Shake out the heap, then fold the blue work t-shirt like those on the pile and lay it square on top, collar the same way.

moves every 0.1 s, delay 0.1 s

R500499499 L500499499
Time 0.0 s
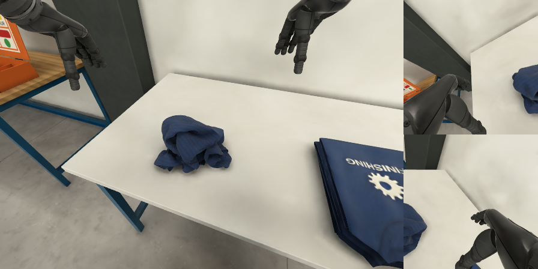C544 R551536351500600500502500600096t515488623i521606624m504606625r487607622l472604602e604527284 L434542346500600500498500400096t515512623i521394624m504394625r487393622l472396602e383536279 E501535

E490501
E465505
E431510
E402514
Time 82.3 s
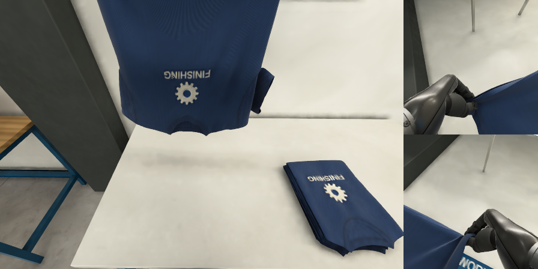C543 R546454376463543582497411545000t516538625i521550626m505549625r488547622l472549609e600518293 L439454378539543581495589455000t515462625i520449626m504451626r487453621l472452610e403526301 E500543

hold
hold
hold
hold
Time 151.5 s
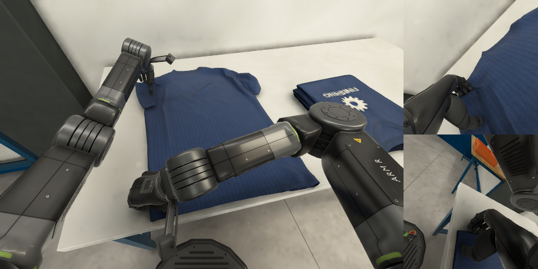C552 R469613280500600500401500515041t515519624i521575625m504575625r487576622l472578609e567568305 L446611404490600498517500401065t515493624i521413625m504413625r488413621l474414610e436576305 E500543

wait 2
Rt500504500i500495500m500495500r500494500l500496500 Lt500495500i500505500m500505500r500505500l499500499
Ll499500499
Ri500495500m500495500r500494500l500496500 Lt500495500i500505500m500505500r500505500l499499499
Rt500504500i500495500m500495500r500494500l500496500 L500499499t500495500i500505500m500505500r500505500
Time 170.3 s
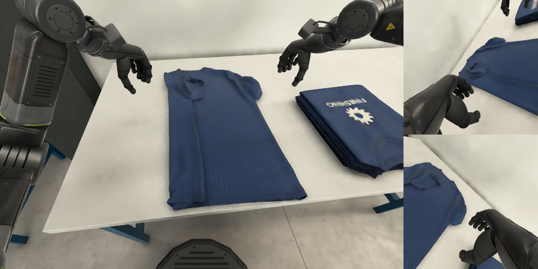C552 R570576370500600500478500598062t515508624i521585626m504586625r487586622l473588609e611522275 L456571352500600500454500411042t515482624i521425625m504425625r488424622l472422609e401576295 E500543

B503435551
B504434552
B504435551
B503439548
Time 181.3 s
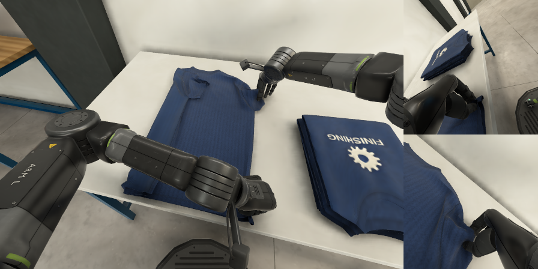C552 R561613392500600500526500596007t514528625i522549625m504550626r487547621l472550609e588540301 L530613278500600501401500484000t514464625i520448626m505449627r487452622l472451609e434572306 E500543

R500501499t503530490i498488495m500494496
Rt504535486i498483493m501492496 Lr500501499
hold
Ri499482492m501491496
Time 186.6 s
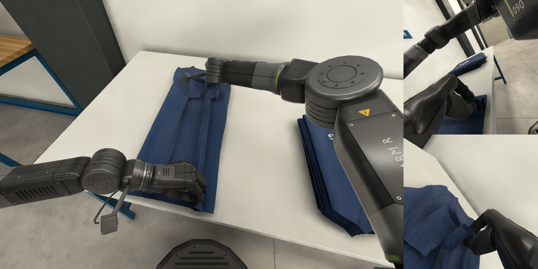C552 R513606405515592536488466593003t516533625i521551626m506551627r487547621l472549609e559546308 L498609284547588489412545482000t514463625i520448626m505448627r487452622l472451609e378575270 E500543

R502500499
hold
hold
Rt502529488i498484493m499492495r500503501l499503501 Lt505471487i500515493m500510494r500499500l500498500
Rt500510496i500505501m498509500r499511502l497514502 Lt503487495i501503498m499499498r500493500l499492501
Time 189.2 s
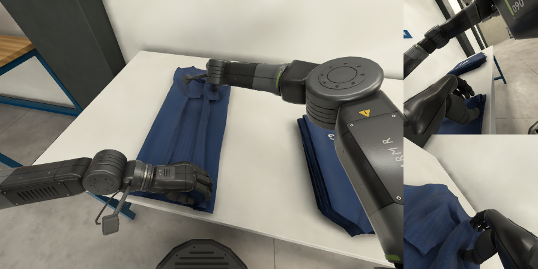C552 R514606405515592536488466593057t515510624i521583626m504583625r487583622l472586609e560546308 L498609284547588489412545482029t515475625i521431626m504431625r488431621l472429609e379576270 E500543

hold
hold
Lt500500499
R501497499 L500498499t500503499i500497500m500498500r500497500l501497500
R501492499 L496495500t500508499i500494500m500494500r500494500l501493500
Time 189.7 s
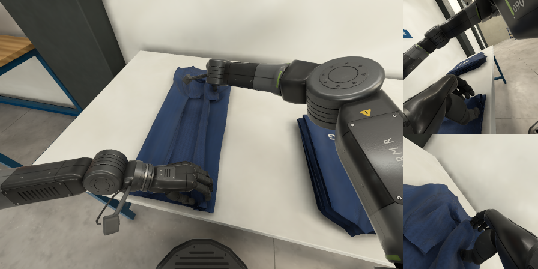C552 R514606405515592536488466593057t515510624i521583626m504583625r487583622l472586609e560546308 L498609284547588489412545482029t515475624i521431626m504431625r488431621l472429609e379576270 E500543

R501486499 L492490502t500507500l500494500
R502478498 L487484505500499501500t500503501
R503472496499500501500 L483479509500498502500t500502501i500497500m500497500r500497500l500498500
R505467495498500501500 L481475515500495503500t500505500i500494500m500495500r500494500l500495500
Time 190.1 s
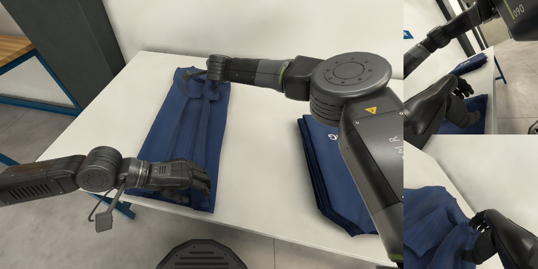C552 R514602405515592536488466593057t515510624i521583626m504583625r487583622l472586609e561544308 L495606285547588489412544481042t515482624i521426626m504425625r488425621l472422609e376573268 E500543

R507466493497500502500 L482472520499492505500l500495500
R509470491497500503500 L486472525499488507500
R513474489496501504500 L490474530499486509500t500501500
R514479488495501504500 L492476533499484510500
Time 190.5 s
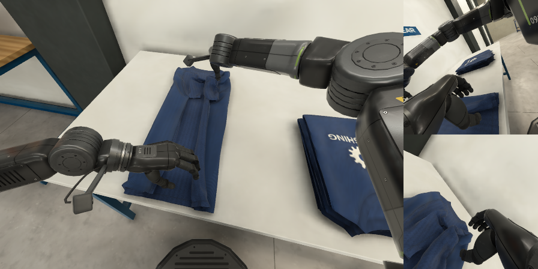C552 R516590403513593533489468594057t515510624i521583626m504583625r487583622l472586609e566536306 L488597293542590493412539472051t515487624i521420626m504420625r488419621l472417609e373566265 E500543

R516480488495501504500 L492477534498484510500
R518483486495501503500 L489478536498483509500
R521485484495501503500 L485480538498484509500e506482513
R524487482495501503500 L480482540499485509500
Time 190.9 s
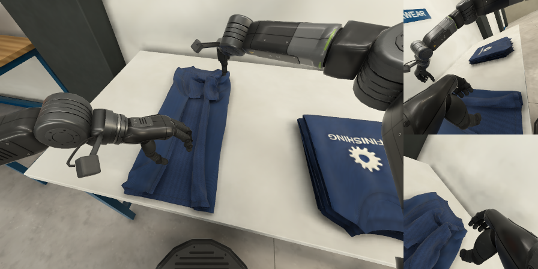C552 R522583398509596527491474596057t515510624i521583626m504583625r487583622l472586609e574531304 L483588307531595499416527453052t515487624i521420626m504420625r488419621l472417609e375560271 E500543

R527489481495502503500 L476484542499485509500
R528490480495503503500 L473486543498485508500
R528492479495503503500 L471486545498485508500
R528492479496502503500 L470486545498486508500
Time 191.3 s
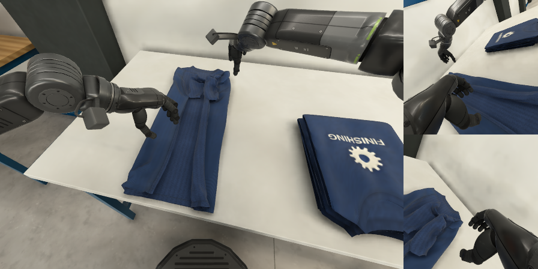C552 R531579391506598521495480598057t515510624i521583626m504583625r487583622l472586609e584527299 L474582324520598501425516436052t515487624i521420626m504420625r488419621l472417609e377554274 E500543

R529492479496502502500 L470486545499486509500
R529491480495502502500 L471487544499486508500e510488513
R527491481495502502500 L472487543499487508500e512486514
R524493483496502503500 L475489538498488507500
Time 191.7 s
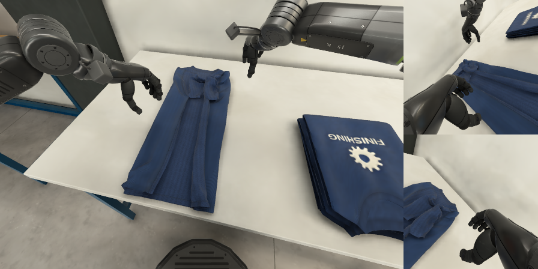C552 R542576383503599515498485599057t515510624i521583626m504583625r487583622l472586609e595525293 L462577342509600502438507422052t515487624i521420626m504420625r488419621l472417609e380550278 E500543

R519494485497501502500 L479490530499490506500
R514496489498501501500 L485494521499493504500
R509497493498501501500 L490495514500496503500
R504498496
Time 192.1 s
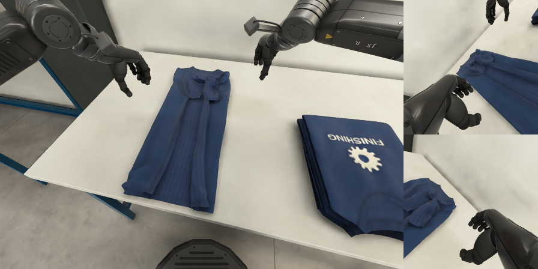C552 R549574377500599511501489599057t515510624i521583626m504583625r487583622l472586609e602525288 L453574355501600500449500414052t515487624i521420626m504420625r488419621l472417609e384547283 E500543

L499498501501499501500
L500499499
hold
hold
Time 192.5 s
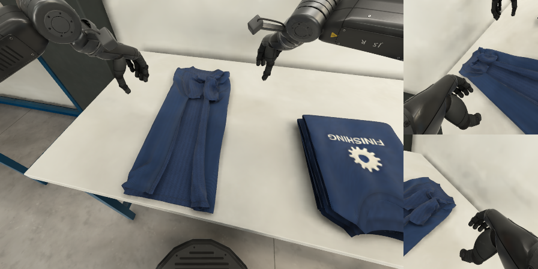C552 R550574376500600510501490600057t515510624i521583626m504583625r487583622l472586609e603525287 L452574357500600500450500413052t515487624i521420626m504420625r488419621l472417609e385546284 E500543

hold
L503500495500501500500t500496500i500504500m500503500r500503500l500503500
L507501491500503500500t500495500i500505500m500505500r500505500l500504500
L512503484500505500500t500495500i500505500l500504500
L517504479500507500500t500496500i500505500m500505500r500505500l500505500
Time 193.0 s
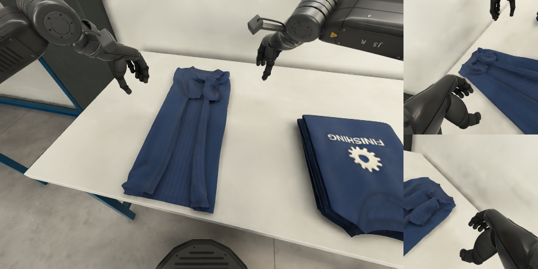C552 R550574376500600510501490600057t515510624i521583626m504583625r487583622l472586609e603525287 L453574356500600500449500414046t515484624i521423626m504423625r488422621l472420609e384546283 E500543

L522506471500510500500t500499500i500501500m499500500
L527507466500512500500t500494499i500504499m500502500
L531509460500514500500t500499500i500501500m500501500e499502499
L534509457500515500500t500498500i500503500
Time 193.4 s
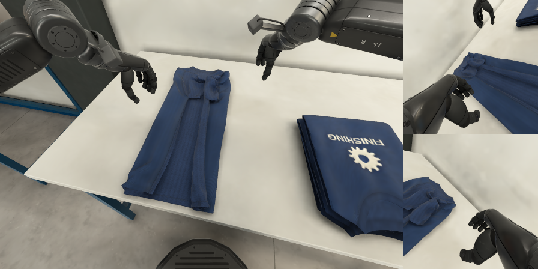C552 R550574376500600510501490600057t515510624i521583626m504583625r487583622l472586609e603525287 L460577346500600500439500421038t515480624i521427625m504426625r488426621l472425609e384548282 E500543

L535510455500516500500t500493499i500504499m500502499
L535511454499516500500t500500501i500499500m500501500
L533512454499516500500t500502500
L532514454499516500500m500499501
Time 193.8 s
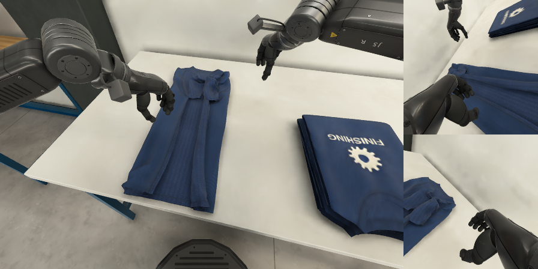C552 R550574376500600510501490600057t515510624i521583626m504583625r487583622l472586609e603525287 L473581329499600501424500435031t515475624i521430625m504428625r488426621l472425609e384549283 E500543

L530516454500516499500t500502500e508505508
L528518453500517499500
L526520452500517500500
L524521453499517500500
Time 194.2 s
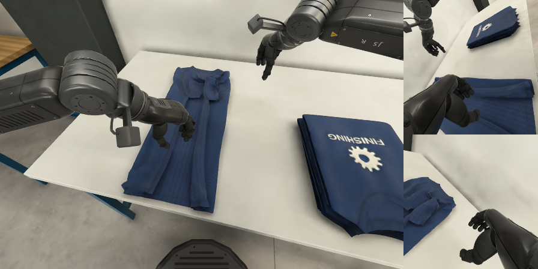C552 R550574376500600510501490600057t515510624i521583626m504583625r487583622l472586609e603525287 L485587311500600501412500453037t515479624i521428625m504427626r488426621l472425609e387551286 E500543

L522521455499516500500
L519519459500514500500
L516516466500512500500
L513513472500510499500
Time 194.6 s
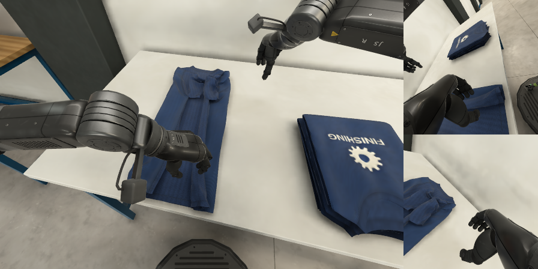C552 R550574376500600510501490600057t515510624i521583626m504583625r487583622l472586609e603525287 L494595294499600500404500473037t515479624i521428625m504427626r488426621l472425609e393556291 E500543

L509509480499507499500
L505506486500505500500
L502503492
hold
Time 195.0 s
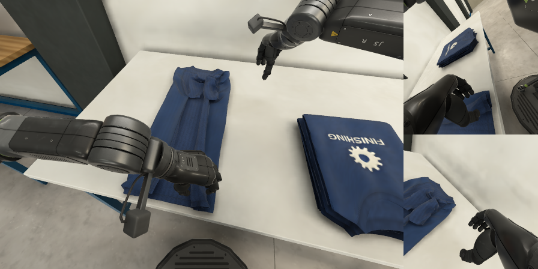C552 R550574376500600510501490600057t515510624i521583626m504583625r487583622l472586609e603525287 L498599285500600500401500484037t515479624i521428625m504427626r488426621l472425609e397559294 E500543

L500499499
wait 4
L499499500
hold
hold
L499499499
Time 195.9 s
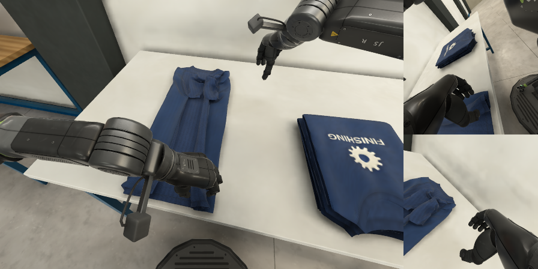C552 R550574376500600510501490600057t515510624i521583626m504583625r487583622l472586609e603525287 L498600285500600500401500485037t515479624i521428625m504427626r488426621l472425609e397559294 E500543

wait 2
L501499498500501502500t500505500i500494500m500495500r500495500l500495500
L502499497501502506500t500511500i500489500m500489500r500489500l500489500e512490509
L504500496501504511500t500512500i500489500m500488500r500489500l501491500
L506500494502505514500i500493500
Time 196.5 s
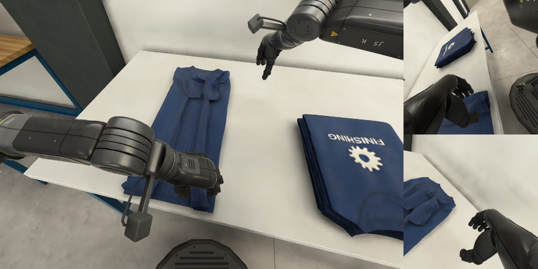C552 R550574376500600510501490600057t515510624i521583626m504583625r487583622l472586609e603525287 L498600284497600501401497486047t515484624i521422626m504422626r488421621l472419610e399558295 E500543

L507501493502506517500l500497500
L507500493503507518500
L506503494502507517500
L504506494502506514500
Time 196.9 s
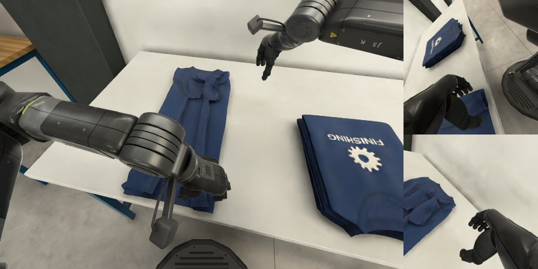C552 R550574376500600510501490600057t515510624i521583626m504583625r487583622l472586609e603525287 L499601283476597504403476493062t515492624i521415626m504414626r488415621l472412609e413551303 E500543

L502512495501503509500
L500515497501502505500
L499515499
L499511499
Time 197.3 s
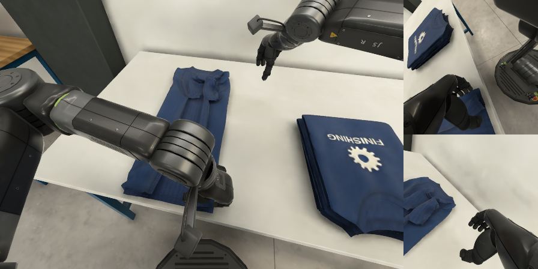C552 R550574376500600510501490600057t515510624i521583626m504583625r487583622l472586609e603525288 L500605281462592508407462498063t515492624i521415626m504414626r488415621l472412609e423550306 E500543

hold
hold
hold
L497499500
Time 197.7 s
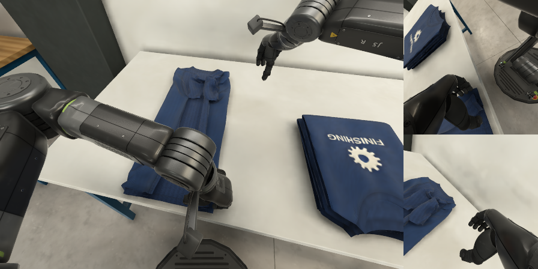C552 R550574376500600510501490600057t515510624i521583626m504583625r487583622l472586609e603525287 L500608281462592508408462498063t515492624i521415626m504414626r488415621l472412609e423552306 E500543

L493499501
L488498502
L484497502
L482497503
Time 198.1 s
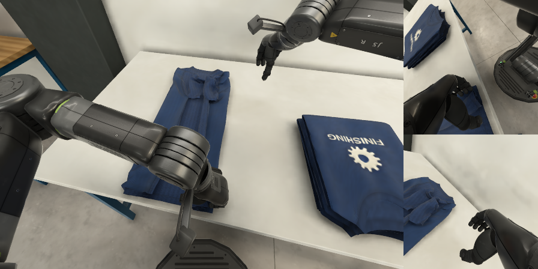C552 R550574376500600510501490600057t515510624i521583626m504583625r487583622l472586609e603525287 L497607282462592508407462498063t515492624i521415626m504414626r488415621l472412609e420552306 E500543

L481496503e478495492
L481496504
L481495504
L481495503
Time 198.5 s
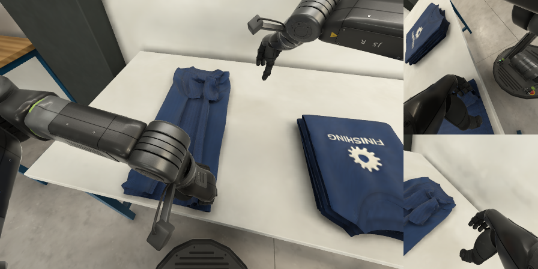C552 R550574376500600510501490600057t515510624i521583626m504583625r487583622l472586609e603525287 L490606284462592508407462498063t515492624i521415626m504414626r488415621l472412609e412550303 E500543

L481495503
L481497503
L481499503
L481500503
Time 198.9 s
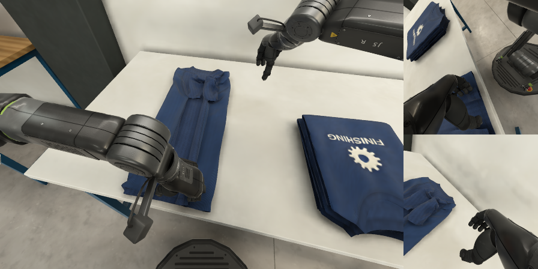C552 R550574376500600510501490600057t515510624i521583626m504583625r487583622l472586609e603525287 L483605285462592508407462498063t515492624i521415626m504414626r488415621l472412609e404550299 E500543

L481500504
L481500504
L483501504
L486501502
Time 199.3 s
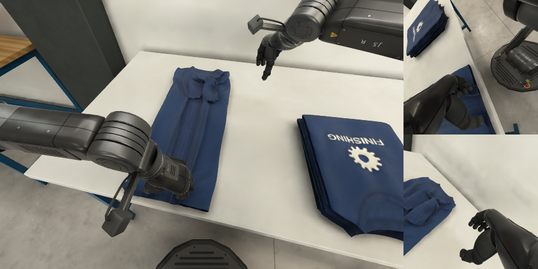C552 R550574376500600510501490600057t515510624i521583626m504583625r487583622l472586609e603525287 L476605287462592508407462498063t515492624i521415626m504414626r488415621l472412609e395550293 E500543

L490500501
L495499500
hold
hold
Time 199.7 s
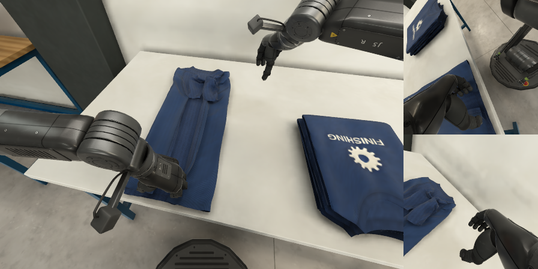C552 R550574376500600510501490600057t515510624i521583626m504583625r487583622l472586609e603525288 L472606288462592508407462498063t515492624i521415626m504414626r488415621l472412609e391551290 E500543

L500493502501499499500
L500486505501498497500
L500476512500496494500
L500470519500493492500
L500467530501490491500e489488489
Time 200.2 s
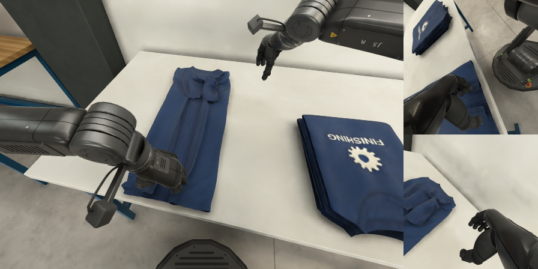C552 R550574376500600510501490600057t515510624i521583626m504583625r487583622l472586609e603525288 L473601290465594508406466496063t515492624i521415626m504414626r488415621l472412609e389549288 E500543

L499469538501487491500e489490490
L497473546501485490500
L496477551501484490500
L495481553501483491500
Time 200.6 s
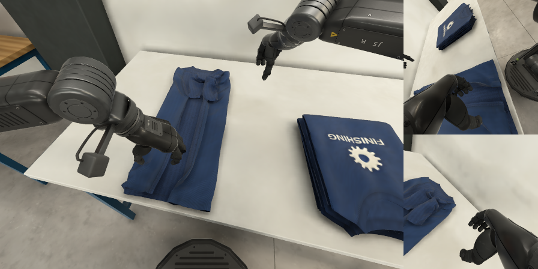C552 R550574376500600510501490600057t515510624i521583626m504583625r487583622l472586609e603525287 L473590304477597504405478480063t515492624i521415626m504414626r488415621l472412609e385545284 E500543

L496482553501482491500
L496482553501482491500e504498504
L496481552502482491500e507496506
L496482548502484492500e506498506
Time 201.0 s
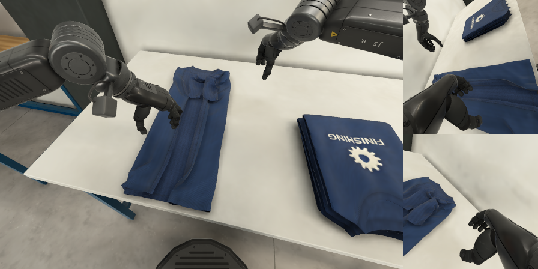C552 R550574376500600510501490600057t515510624i521583626m504583625r487583622l472586609e603525287 L472583325489599500410490458063t515492624i521415626m504414626r488415621l472412609e386546284 E500543

L497484542502486493500e509498508
L497489531501489495500
L498492520501493497500
L499495510501496498500
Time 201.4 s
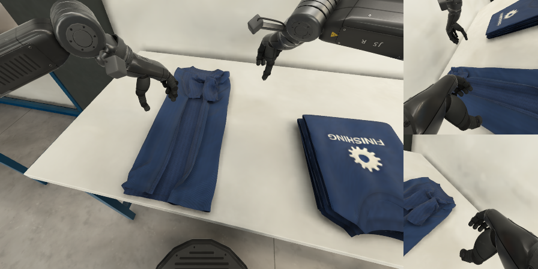C552 R550574376500600510501490600057t515510624i521583626m504583625r487583622l472586609e603525287 L471577342498600500419498441063t515492624i521415626m504414626r488415621l472412609e388545287 E500543

hold
hold
hold
B500501499
